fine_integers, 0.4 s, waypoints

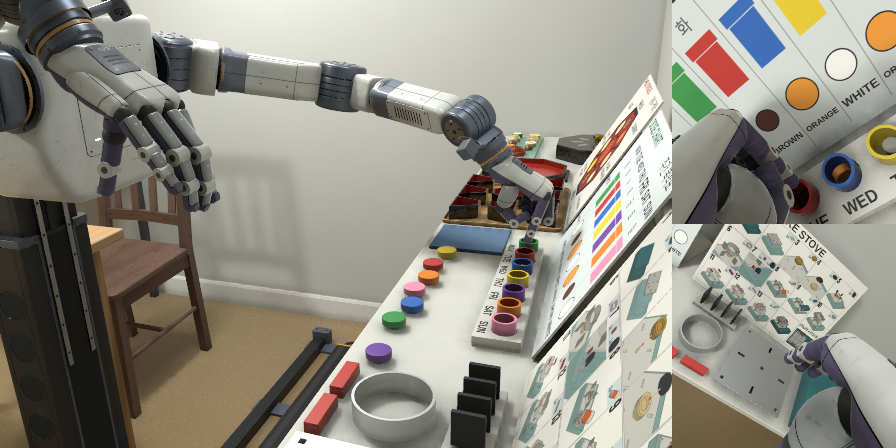R 460 -333 301, 0 0 -100, 100 0 0, 96, tips 15 -12 123, 21 106 124, 4 106 125, -13 107 122, -28 104 102. L 746 257 66, 2 0 -100, -100 0 -2, 0, tips 21 -44 80, 17 -48 125, 6 -44 74, -10 -40 66, -22 -39 59. Base. Camera 848 -796 459, -38 87 -33, 92 38 -5
46037,-33337,30110,-22203,-22217,-2,9600,1495,-1204,12306,2110,10565,12424,395,10633,12532,-1254,10668,12163,-2814,10436,10223,74568,25672,6613,-22128,22131,-249,0,2118,-4388,8043,1745,-4838,12476,623,-4362,7437,-997,-3995,6637,-2248,-3869,5929,0,0,0

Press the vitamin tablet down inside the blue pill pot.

46044,-33276,30136,-22204,-22219,0,9600,1492,-1200,12307,2113,10562,12425,393,10631,12533,-1256,10666,12164,-2814,10434,10224,74705,24244,6426,-21821,21821,-883,0,2115,-4399,8050,1743,-4840,12499,608,-4315,7498,-999,-3995,6628,-2240,-3782,5997,0,20,-2
